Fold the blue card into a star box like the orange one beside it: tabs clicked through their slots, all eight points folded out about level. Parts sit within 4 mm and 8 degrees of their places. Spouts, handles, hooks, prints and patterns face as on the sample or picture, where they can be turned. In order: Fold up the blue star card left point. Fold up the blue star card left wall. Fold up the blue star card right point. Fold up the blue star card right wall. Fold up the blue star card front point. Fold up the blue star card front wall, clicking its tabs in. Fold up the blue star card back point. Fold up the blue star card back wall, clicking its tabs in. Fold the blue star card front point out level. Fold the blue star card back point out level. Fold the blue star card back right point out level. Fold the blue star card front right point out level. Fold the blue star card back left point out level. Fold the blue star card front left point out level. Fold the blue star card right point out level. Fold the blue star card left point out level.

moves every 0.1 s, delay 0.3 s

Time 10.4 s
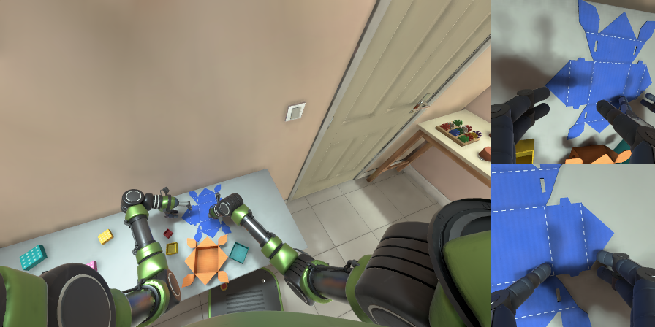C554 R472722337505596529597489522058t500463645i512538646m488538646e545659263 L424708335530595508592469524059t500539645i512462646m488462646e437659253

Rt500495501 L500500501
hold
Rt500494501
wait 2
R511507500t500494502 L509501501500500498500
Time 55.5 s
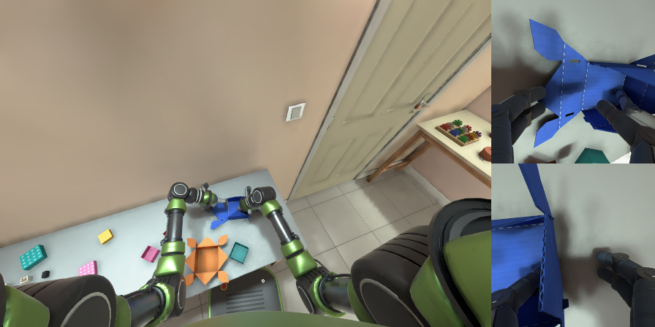C554 R507722342510598517599489508058t500463646i512537646m488538647e553659255 L467711342533594503594467510065t500539645i512457647m488457647e443659253

L501493500500500498500m500508499
Rt500490501 L490490499500500495500m500506500
L479494497501500493500m500503500
R501509498 L471505497501500492500i500499500
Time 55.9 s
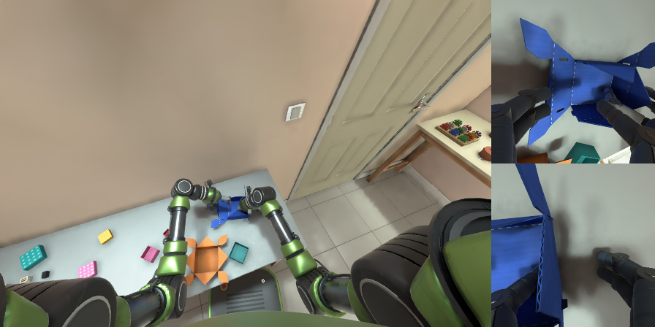C554 R507722342509598517599489508059t500462646i512537646m488538647e553659255 L470706342532595503594468510057t500539645i512466646m488466646e442659252

R501508498 L470518496501500492500i500496501m500496501
R501507498 L475524498500500493500i500494501m500494501
R501506498 L484521498
L492513499500500498500
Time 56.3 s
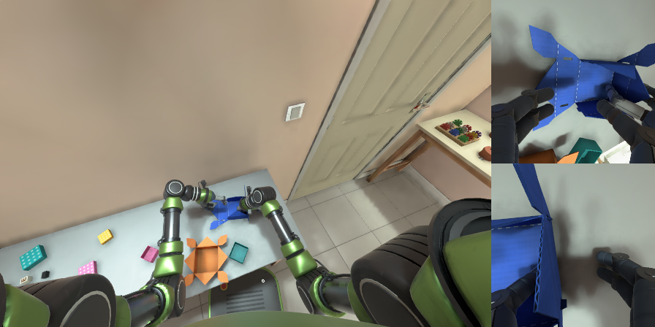C554 R507722342509598517599489508059t500461646i512537646m488538647e553659255 L463707341540592504591460509055t500539645i512467646m488468646e441659253

Rt500491500
hold
Rt500491500
hold
